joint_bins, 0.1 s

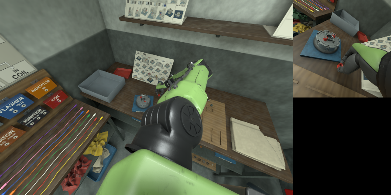R joints -55 75 59 31 78, 208 -643 95, -3 5 -100, 100 -4 -3, 4, tips 15 34 125, 15 61 126, 7 44 67, -10 42 59. Torso joints 887. Base. Head -66 52. Camera 80 -69 785, 25 -56 -79, -91 -41 0

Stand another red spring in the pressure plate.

128 136 139 115 139 0 128 128 128 128 128 128 128 128 128 128 128 128 129 128 128 128 128 128
